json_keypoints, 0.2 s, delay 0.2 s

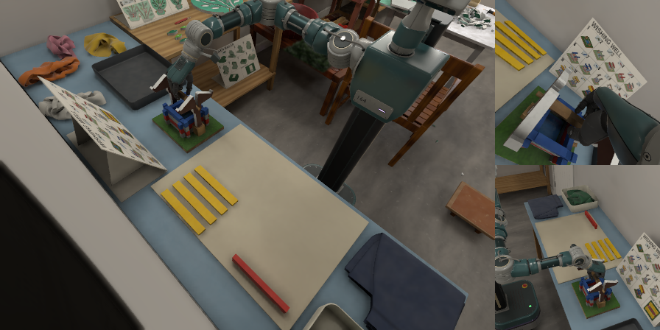R 485 -541 168, 1 -6 -100, 100 1 1, 16, tips 15 25 125, 15 69 125, 6 43 73, -10 40 65, -22 40 59. Base. Camera 902 149 835, -44 -36 -82, -69 72 6
{"arm": {"points": [484.1, -533.1, 288.2, 466.9, -540.8, 168.3, 503.3, -540.6, 168.6], "thumb": [15.1, 24.8, 124.7], "index": [15.3, 69.2, 125.4], "middle": [6.0, 43.0, 73.4], "ring": [-10.0, 40.3, 65.5], "little": [-21.8, 39.6, 59.0]}, "base": [0.0, 0.0, 0.000]}

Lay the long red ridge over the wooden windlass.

{"arm": {"points": [488.4, -521.4, 348.3, 471.5, -529.1, 228.4, 507.6, -528.9, 228.8], "thumb": [15.3, 24.5, 124.8], "index": [15.5, 68.3, 125.4], "middle": [6.0, 43.2, 73.7], "ring": [-10.0, 40.3, 65.6], "little": [-21.4, 39.6, 58.6]}, "base": [0.0, -0.1, 0.000]}
